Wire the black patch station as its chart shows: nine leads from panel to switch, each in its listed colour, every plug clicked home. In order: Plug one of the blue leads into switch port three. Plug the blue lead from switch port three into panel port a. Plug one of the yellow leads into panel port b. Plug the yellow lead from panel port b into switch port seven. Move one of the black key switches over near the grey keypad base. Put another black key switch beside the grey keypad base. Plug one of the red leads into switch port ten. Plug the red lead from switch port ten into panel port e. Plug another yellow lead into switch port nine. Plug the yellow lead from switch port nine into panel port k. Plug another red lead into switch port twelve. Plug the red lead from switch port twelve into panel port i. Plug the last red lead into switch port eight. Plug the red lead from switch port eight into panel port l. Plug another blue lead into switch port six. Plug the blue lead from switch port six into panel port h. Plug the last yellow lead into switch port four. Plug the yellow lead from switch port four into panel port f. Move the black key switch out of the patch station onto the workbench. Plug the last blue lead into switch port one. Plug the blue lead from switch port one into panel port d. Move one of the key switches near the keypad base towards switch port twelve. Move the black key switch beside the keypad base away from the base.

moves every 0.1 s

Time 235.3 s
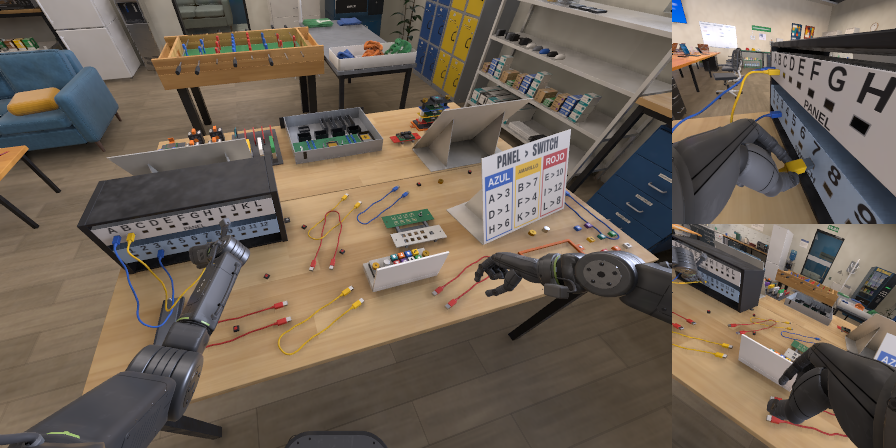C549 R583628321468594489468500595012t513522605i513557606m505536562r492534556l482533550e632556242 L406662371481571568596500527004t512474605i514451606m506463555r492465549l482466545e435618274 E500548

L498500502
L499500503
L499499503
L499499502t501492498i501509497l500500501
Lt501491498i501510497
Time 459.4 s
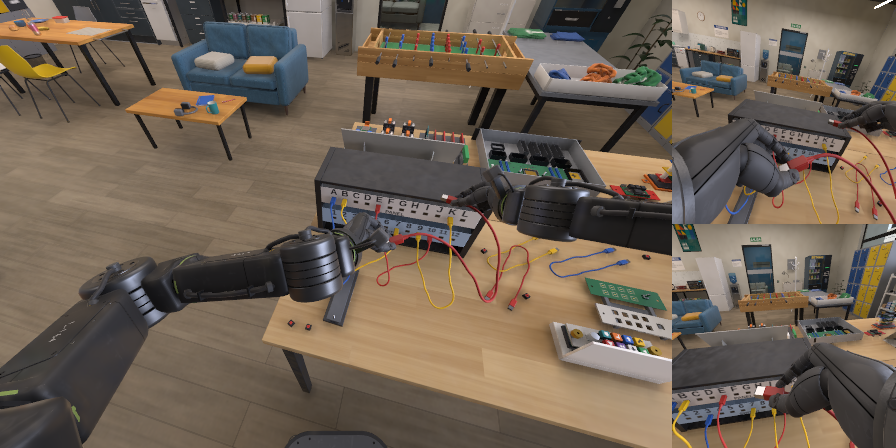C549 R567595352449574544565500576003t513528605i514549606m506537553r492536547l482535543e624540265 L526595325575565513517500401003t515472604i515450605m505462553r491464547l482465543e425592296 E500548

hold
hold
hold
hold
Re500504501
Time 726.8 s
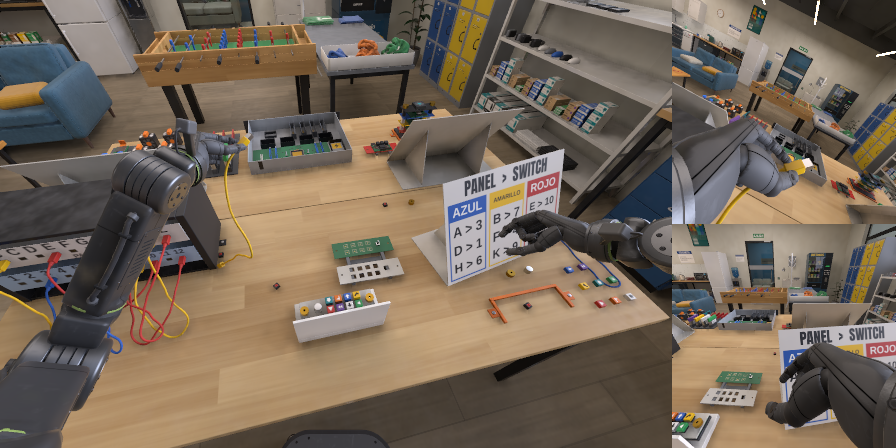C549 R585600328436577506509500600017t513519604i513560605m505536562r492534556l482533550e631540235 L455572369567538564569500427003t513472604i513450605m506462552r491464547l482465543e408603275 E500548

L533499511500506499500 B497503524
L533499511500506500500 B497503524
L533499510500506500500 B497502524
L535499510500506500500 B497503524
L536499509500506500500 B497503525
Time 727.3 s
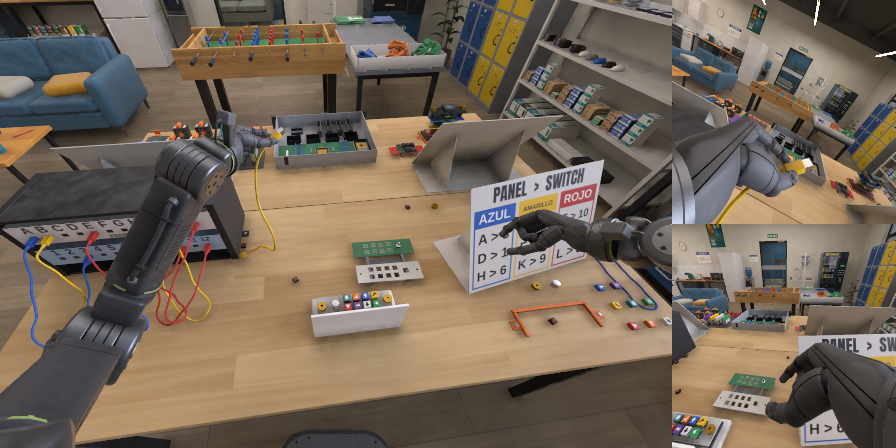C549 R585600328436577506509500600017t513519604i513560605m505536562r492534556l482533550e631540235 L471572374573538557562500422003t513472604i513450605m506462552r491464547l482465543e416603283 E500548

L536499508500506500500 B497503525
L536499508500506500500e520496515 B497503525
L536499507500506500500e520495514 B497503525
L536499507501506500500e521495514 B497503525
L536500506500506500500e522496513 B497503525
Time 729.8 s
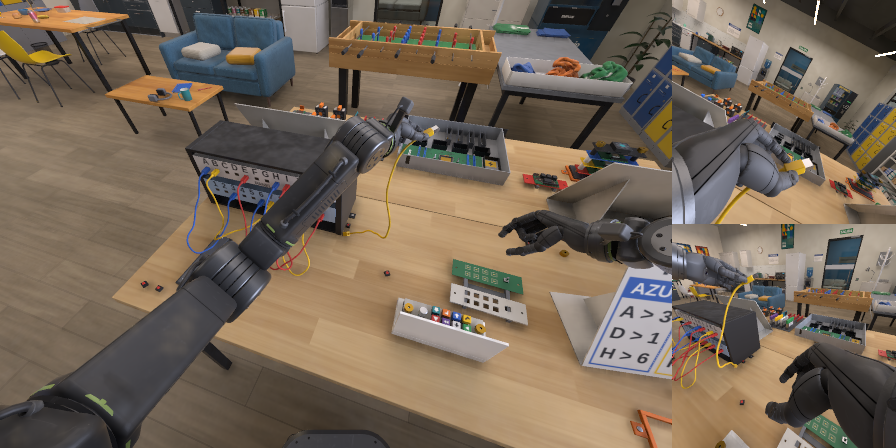C549 R585600328436577506509500600017t513519604i513560605m505536562r492534556l482533550e631540235 L549572378590537521523500403003t513472604i513450605m506462552r491464547l482465543e463590301 E500548

L523499494501504500500 B498502516
L522498494500504500500 B498502515
L521499495500503500500e513489502 B498502515
L520499494500503500500 B498502514
L518499494500503500500 B498501513
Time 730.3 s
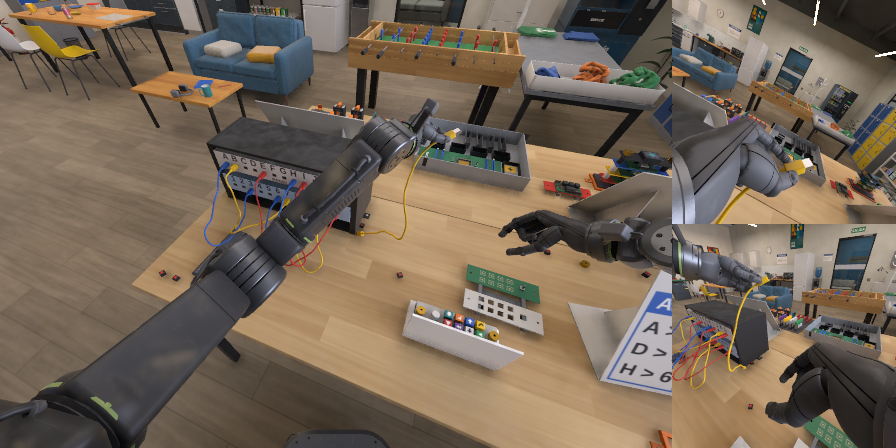C549 R585600328436577506509500600017t513519604i513560605m505536562r492534556l482533550e631540235 L559572376591538516517500401003t513472604i513450605m506462552r491464547l482465543e469586302 E500548

L516498494500503500500 B499501511
L515499495500503500500 B499501510
L514499495 B499501510
L511499496500502500500 B499501509
L510498495500502500500 B499501508
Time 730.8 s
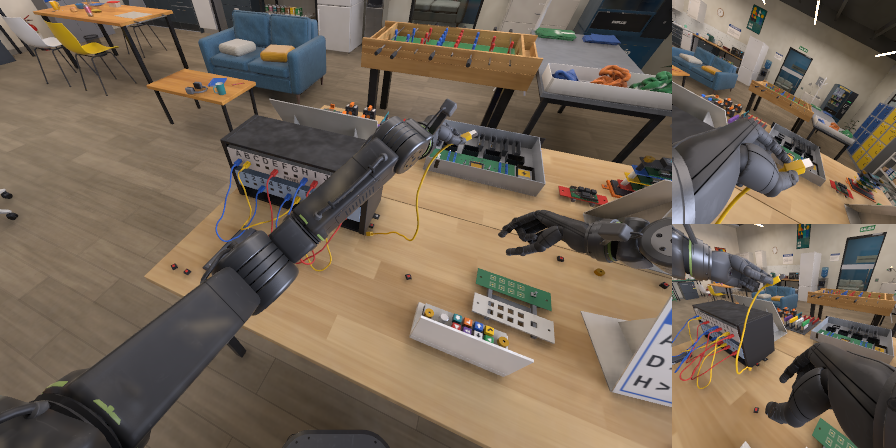C549 R585600328436576506509500600017t513519604i513560605m505536562r492534556l482533550e631540235 L566572374592538512513500401003t513472604i513450605m506462552r491464547l482465543e474584301 E500548

L509499496500502500500 B499501507
L507499496 B499501506
L506499496500501500500 B499501504
L504499497 B499501503
L503499497500501500500 B500500503
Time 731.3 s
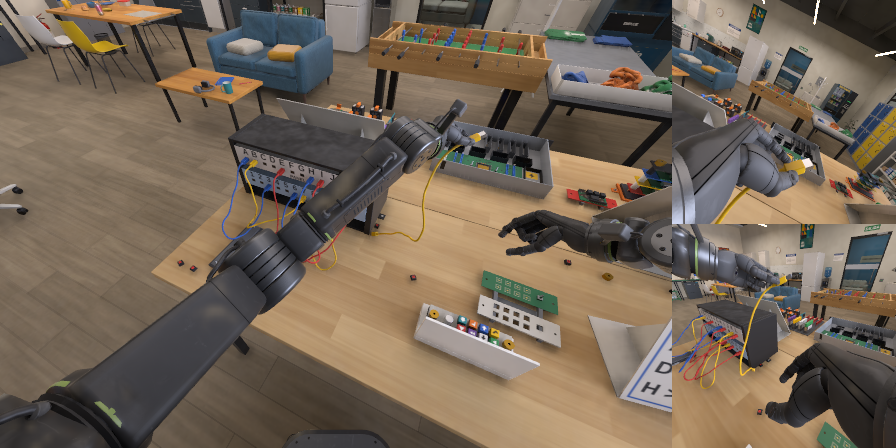C549 R585600328436576506509500600017t513519604i513560605m505536562r492534556l482533550e631540235 L570572373592538510511500401003t513472604i513450605m506462552r491464547l482465543e476582301 E500548

hold
L500499498
R499499499
hold
L498499498
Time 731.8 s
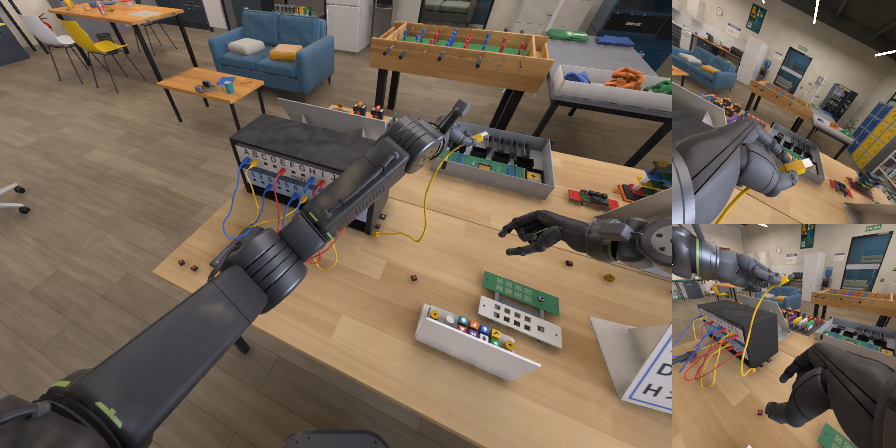C549 R585600328436576506509500600017t513519604i513560605m505536562r492534556l482533550e630540235 L571572373592538510511500401003t513472604i513450605m506462552r491464547l482465543e477582301 E500548

hold
hold
L496496491e495501502
L494493483501499500500e488504503
L492490474e480503506
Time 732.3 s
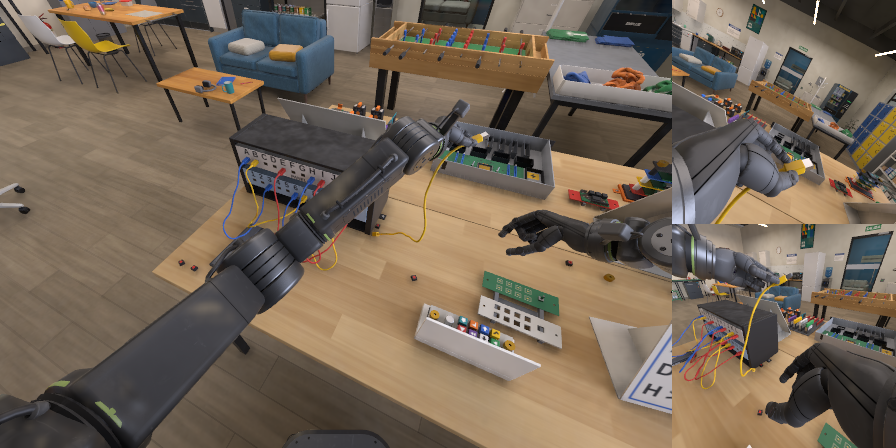C549 R585600328436576506509500600017t513519604i513560605m505536562r492534556l482533550e630540235 L570571371592538510511500401003t513472604i513450605m506462552r491464547l482465543e475583301 E500548

L490489468500498500500e477501507
L489489465e474497509
L488490465500498500500e474494509
L486493465500498500500e473492510
L485496465500498500500e472490509
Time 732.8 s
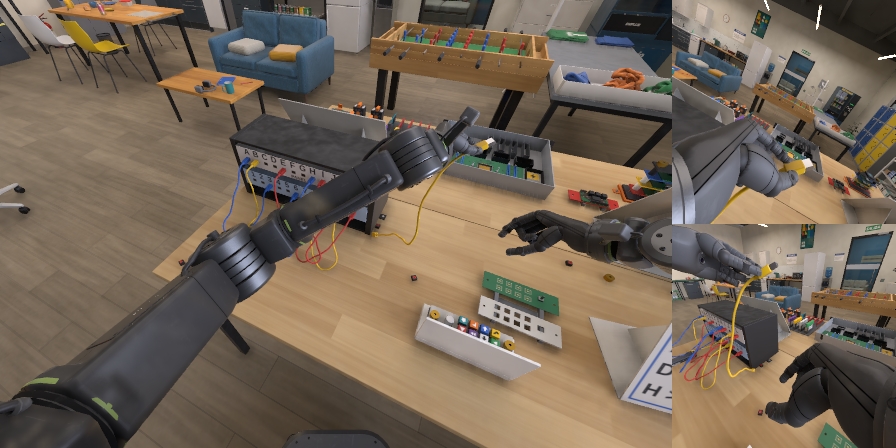C549 R585600328436576506509500600017t513519604i513560605m505536562r492534556l482533550e631540235 L566568357592538514515500401003t513472604i513450605m506462552r491464547l482465543e464582305 E500548

L482500466500497500500e473492507
L481502467500497500500e478499503
L480504468499497500500e482507499
L481505470499498500500e486511497
L484504474500498500500e489510496
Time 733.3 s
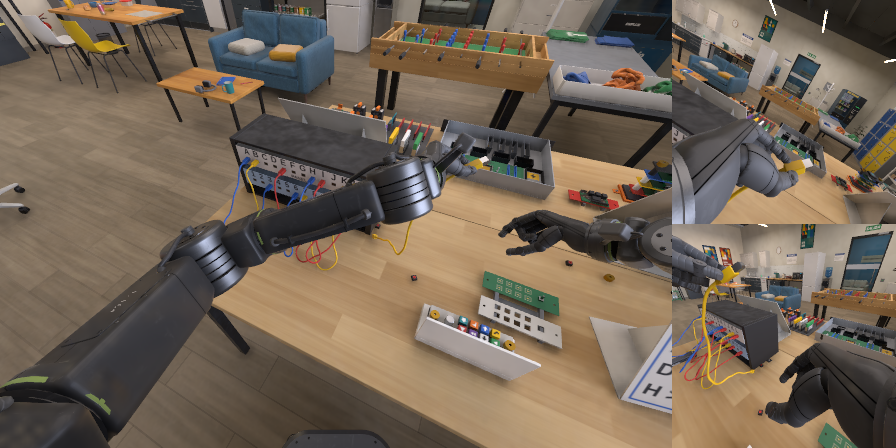C549 R585600328436576506509500600017t513519604i513560605m505536562r492534556l482533550e631540235 L558569344591537518519500402003t512472604i513450605m506462552r491464547l482465543e454583306 E500548

L487503479500498500500e492508497
L492501487
hold
hold
hold
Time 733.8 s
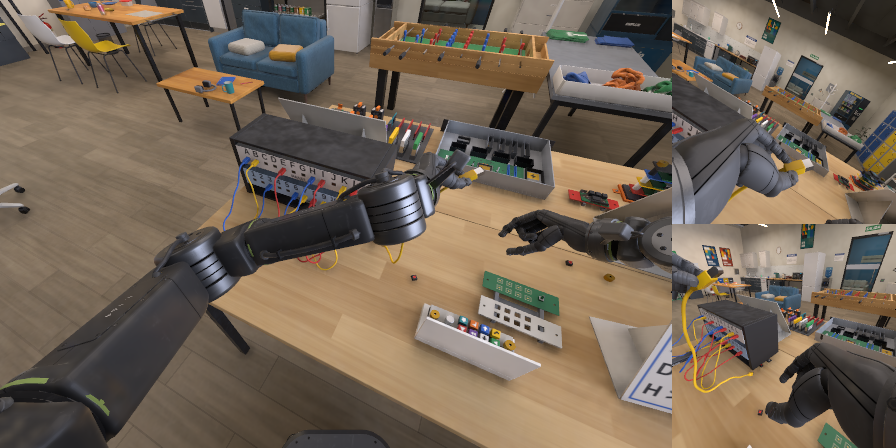C549 R585600328436576506509500600017t513519604i513560605m505536562r492534556l482533550e631540235 L555570339591537520521500402003t512472604i513450605m506462552r491464547l482465543e452585305 E500548

hold
hold
hold
hold
hold
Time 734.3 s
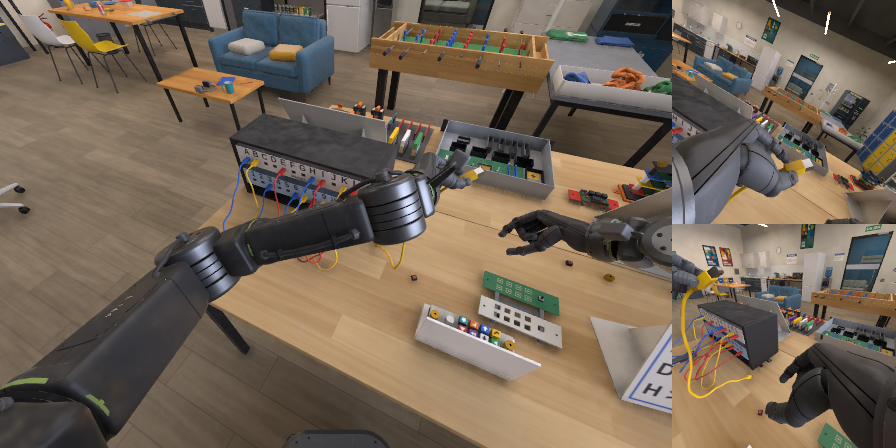C549 R585600328436576506509500600017t513519604i513560605m505536562r492534556l482533550e631540235 L555569339591538520521500402003t512472604i513450605m506462552r491464547l482465543e452585305 E500548

hold
hold
hold
hold
hold
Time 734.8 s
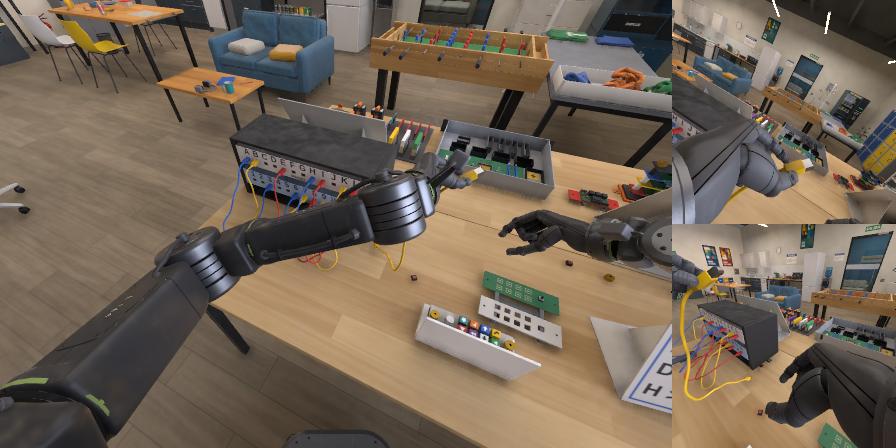C549 R585600328436576506509500600017t513519604i513560605m505536562r492534556l482533550e631540235 L555569339591538519521500402003t512472604i513450605m506462552r491464547l482465543e452585305 E500548

hold
hold
hold
hold
hold
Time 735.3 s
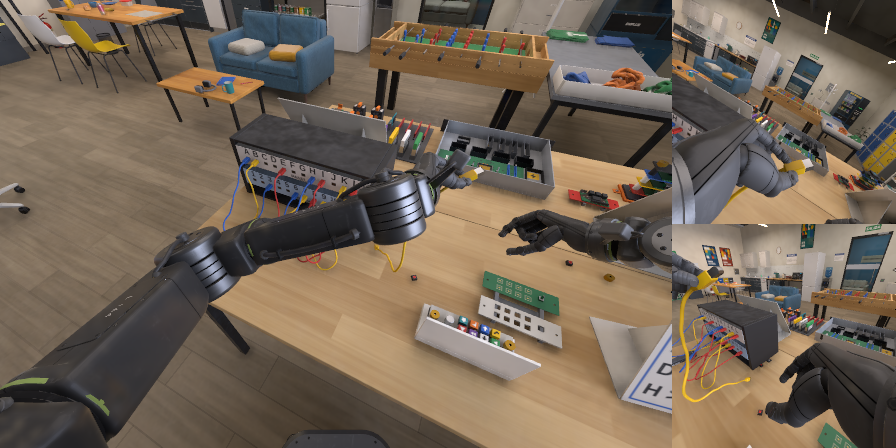C549 R585600328436576506509500600017t513519604i513560605m505536562r492534556l482533550e631540235 L555569339591538519521500402003t512472604i513450605m506462552r491464547l482465543e452585305 E500548

L491504496
L482510494500499500500
L471517491500498500500
L464521490500497500500e468516489
L459525489500497500500e462517486
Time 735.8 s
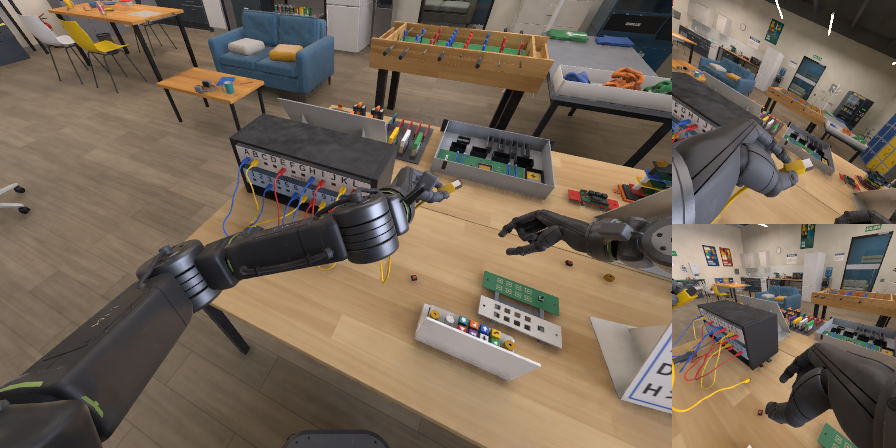C549 R585600328436576506509500600017t513519604i513560605m505536562r492534556l482533550e631540235 L545576336590538522523500403003t512472604i513450605m506462552r491464547l482465543e444590302 E500548

L457527488500497500500e459517483
L457529488500497500500e459517480
L457530489500497501500e459515477
L458532490500497502500e460513475
L459533491499497502500e461511474
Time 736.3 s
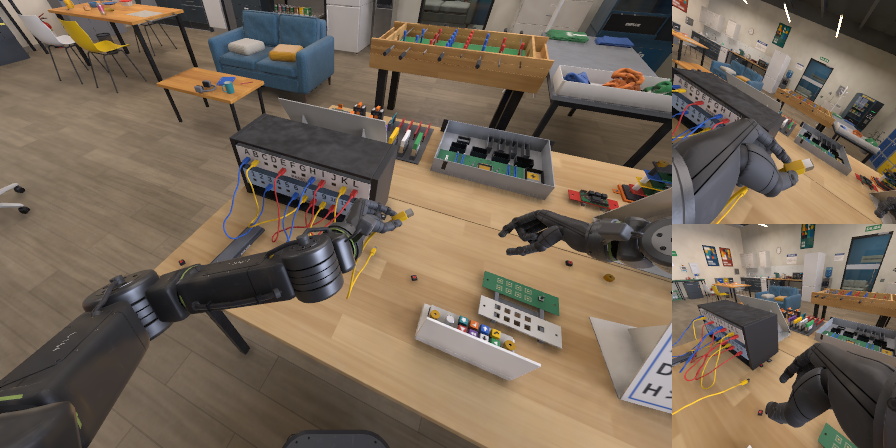C549 R585600328436576506509500600017t513519604i513560605m505536562r492534556l482533550e631540235 L527589332588539526528500404003t512472604i513450605m506462552r491464547l482465543e426597293 E500548

L460535493499497503500e462509473
L461536494499497503500e464506472
L463537494499497504500e467504472
L465538494499497504500e470503472
L471542494498497505500e477505475
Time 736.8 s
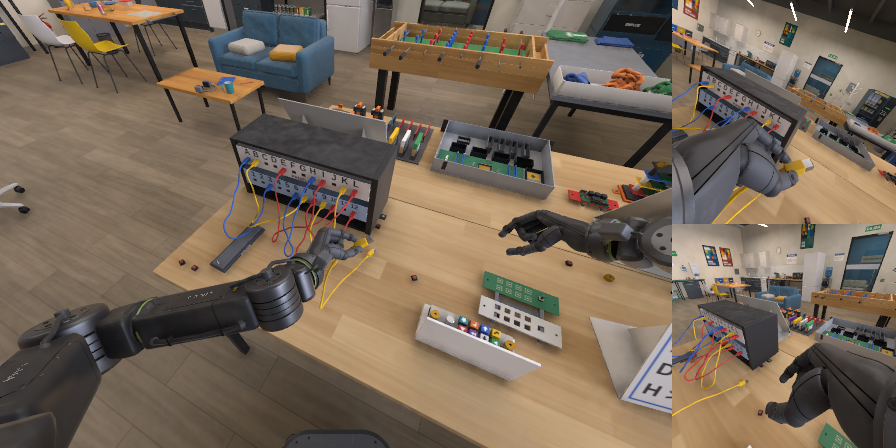C549 R585600328436576506509500600017t513519604i513560605m505536562r492534556l482533550e631540236 L511606330585544529532500405003t512472604i513450605m506462552r491464547l482465543e410600281 E500548

L477545493498497506500e485507478
L488548493497497507500e497511483
L498549493497497508500e507515489
L508549494497497508500e517518494
L515549494497498508500e524520498
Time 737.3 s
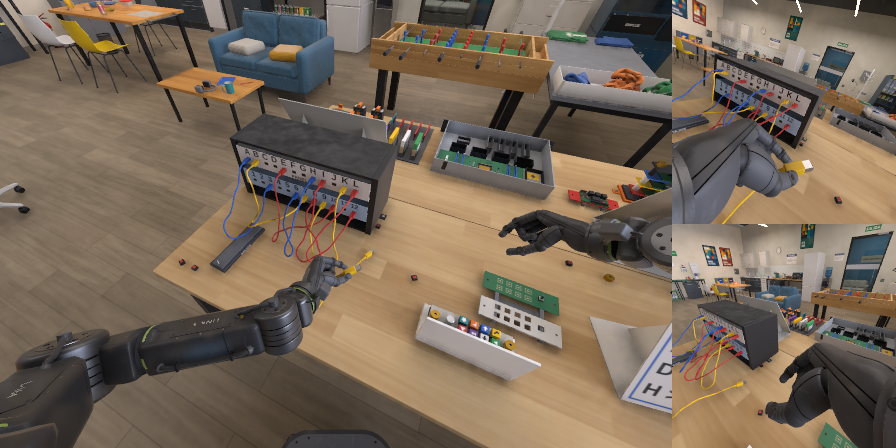C549 R585600328436577506509500600017t513519604i513560605m505536562r492534556l482533550e631540236 L509627328579554531536500407003t512472604i513450605m506462552r491464547l482465543e409605274 E500548

L521546495497498508500e530520500
L525544495497498508500e534519502
L528542497497498508500
L530540498497499508500
L530535499497499508500
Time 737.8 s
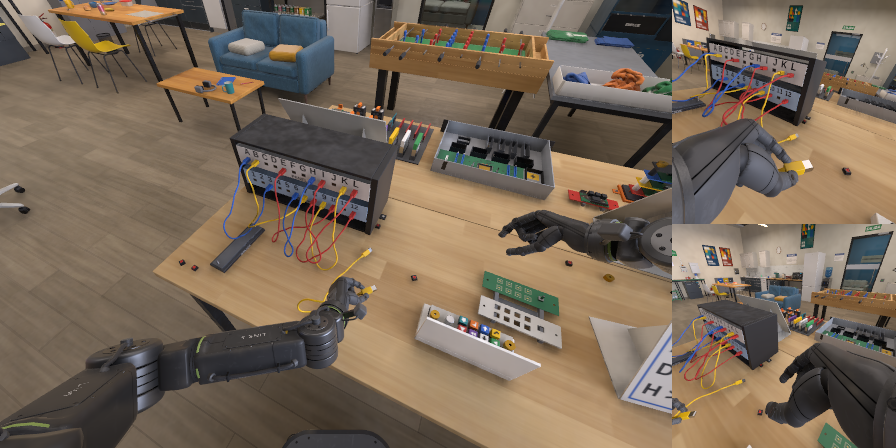C549 R585600328436577506509500600017t513519604i513560605m505536562r492534556l482533550e631540236 L520647327571564530538500408003t512472604i513450605m506462552r491464547l482465543e424614274 E500548

L527530499497499507500
L521523498497499505500e529507504
L516518498498500503500e522504504
L509510499499500502500
hold
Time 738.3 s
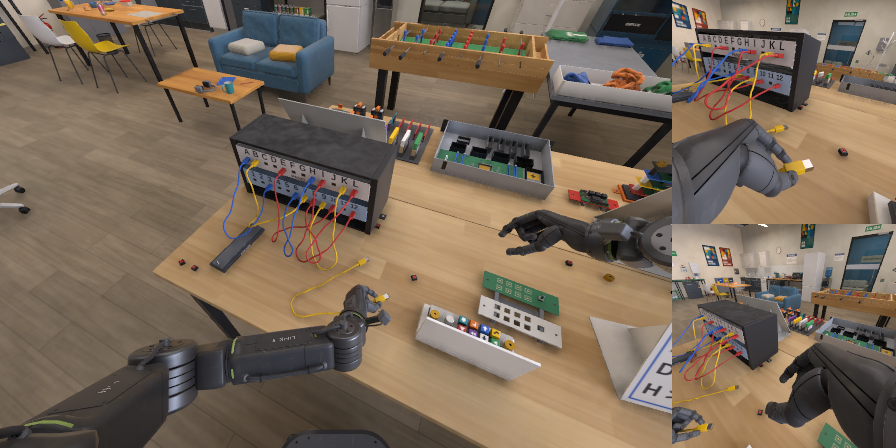C549 R585600328436577506509500600017t513519604i513560605m505536562r492534556l482533550e631540236 L528657327566569528539500408003t512472604i513450605m506462552r491464547l482465543e435617275 E500548

hold
hold
hold
R491508505500499499500
R483517511500497499500
R475526517500496498500
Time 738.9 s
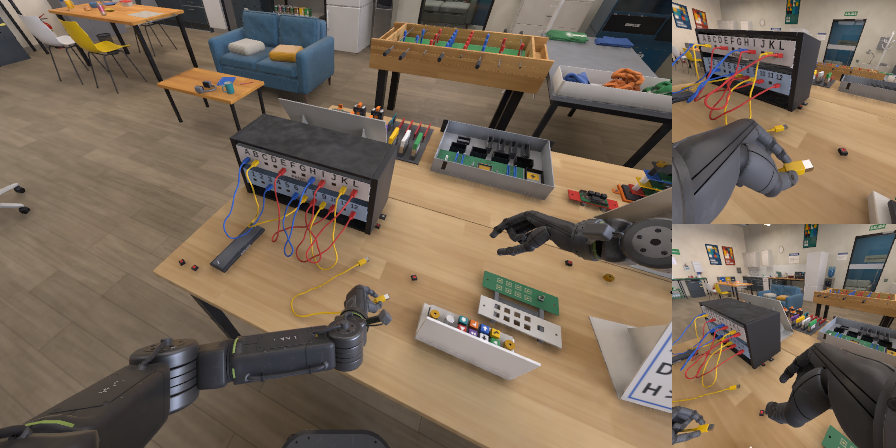C549 R582604331436577504506500600017t513519604i513560605m505536562r492534556l482533550e631543238 L528657327566570528539500408003t512472604i513450605m506462552r491464547l482465543e436617276 E500548

R472530521500495498500
R469536525500495497500
R465540528500495497500
R461543530501494496500
R457545531501493496500
